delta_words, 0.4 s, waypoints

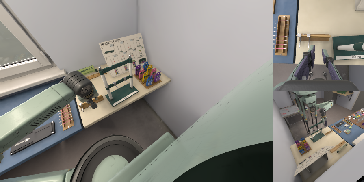R -267 466 315, -23 92 33, 82 0 57, 22. Base. Camera 591, 0 77 63, 100 0 0

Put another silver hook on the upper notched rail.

R left 54 down 53 near 7 cw 1
